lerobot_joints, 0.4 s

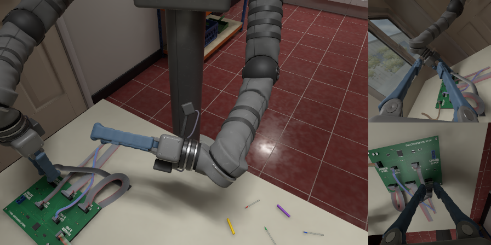R joints 56 29 -52 70 100 -120 -86, 620 -249 56, -4 4 -100, -41 -91 -2, 21. L joints 37 6 -22 61 140 -88 60, 603 -66 210, -2 -99 14, -53 -11 -84, 44. Camera 913 159 593, -69 -13 -71, -17 98 -1
{"right_j1.pos": 56.0, "right_j2.pos": 29.2, "right_j3.pos": -52.2, "right_j4.pos": 70.0, "right_j5.pos": 99.7, "right_j6.pos": -119.7, "right_j7.pos": -85.8, "right_grip.pos": 17, "left_j1.pos": 37.0, "left_j2.pos": 5.6, "left_j3.pos": -22.1, "left_j4.pos": 60.7, "left_j5.pos": 140.4, "left_j6.pos": -88.4, "left_j7.pos": 59.9, "left_grip.pos": 35}

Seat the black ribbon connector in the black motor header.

{"right_j1.pos": 54.8, "right_j2.pos": 27.4, "right_j3.pos": -51.8, "right_j4.pos": 66.3, "right_j5.pos": 94.7, "right_j6.pos": -115.4, "right_j7.pos": -90.4, "right_grip.pos": 0, "left_j1.pos": 37.0, "left_j2.pos": 5.6, "left_j3.pos": -22.1, "left_j4.pos": 60.7, "left_j5.pos": 140.5, "left_j6.pos": -88.4, "left_j7.pos": 59.9, "left_grip.pos": 35}
